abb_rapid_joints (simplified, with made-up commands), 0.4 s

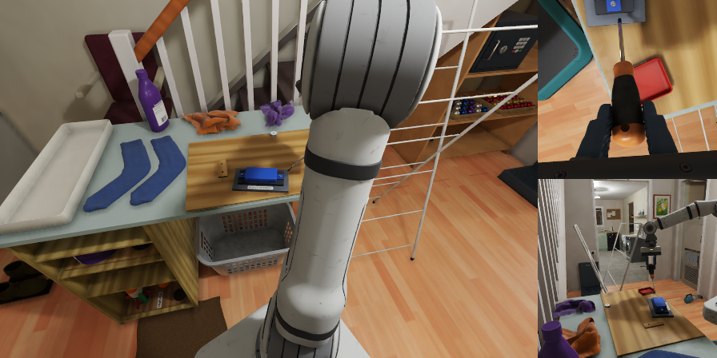R joints 47 10 101 3 71 77, 384 -326 172, 1 6 -100, 82 -57 -2, 29. Torso joints 323. Camera -8 107 567, 60 -38 -70, -53 -85 0
MoveAbsJ [46.6,10.1,100.6,3.0,71.1,77.2], v10, fine, tool0;
g_MoveTo 29.0;
Set_torso [323.0];

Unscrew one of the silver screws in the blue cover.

MoveAbsJ [43.4,9.1,104.9,-1.7,66.4,82.4], v60, fine, tool0;
g_MoveTo 26.7;
